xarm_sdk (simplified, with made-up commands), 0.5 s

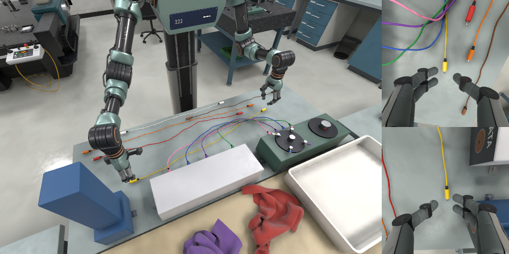R 545 -467 935, 0 0 -100, 100 -1 0, 27, tips 0 -23 145, 12 22 147, -12 21 146. L 411 311 936, 0 1 -100, -99 -16 0, 28, tips 0 23 145, 12 -22 147, -12 -21 146. Base. Camera 934 -335 1571, -61 22 -76, 38 93 -3
right.set_servo_cartesian([544.6, -467.1, 934.5, -179.9, 0.0, 89.5])
right.set_gripper_position(183)
right.move_thumb(0.0, -22.6, 145.1)
right.move_index(11.5, 21.9, 146.6)
right.move_middle(-11.5, 21.5, 146.1)
left.set_servo_cartesian([411.4, 311.0, 935.7, 180.0, 0.4, -81.0])
left.set_gripper_position(188)
left.move_thumb(0.0, 23.4, 145.2)
left.move_index(11.5, -21.7, 146.5)
left.move_middle(-11.5, -21.5, 146.1)
base.move(0.0, 0.0, 0.0)

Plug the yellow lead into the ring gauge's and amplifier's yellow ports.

right.set_servo_cartesian([551.1, -466.0, 876.6, -179.9, -0.1, 89.5])
right.move_index(11.5, 22.0, 146.6)
right.move_middle(-11.5, 21.6, 146.0)
left.set_servo_cartesian([411.8, 310.3, 876.7, 179.9, -0.1, -80.5])
left.set_gripper_position(190)
left.move_thumb(0.0, 24.0, 145.0)
left.move_index(11.5, -21.8, 146.5)
left.move_middle(-11.5, -21.6, 146.0)
base.move(-0.1, 0.0, 0.0)
